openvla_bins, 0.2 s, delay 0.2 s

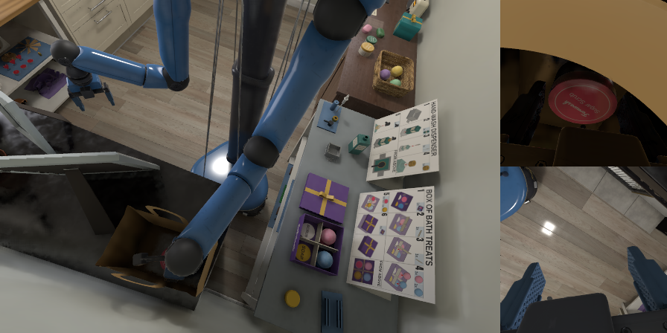R -595 -244 886, -18 44 88, -90 29 -33, 94. L -220 270 665, -37 37 85, -13 89 -44, 82. Base. Camera 1003, 12 -43 -90

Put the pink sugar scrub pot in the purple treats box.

128 128 128 128 128 128 255 128 128 128 128 128 128 170 128 128 128
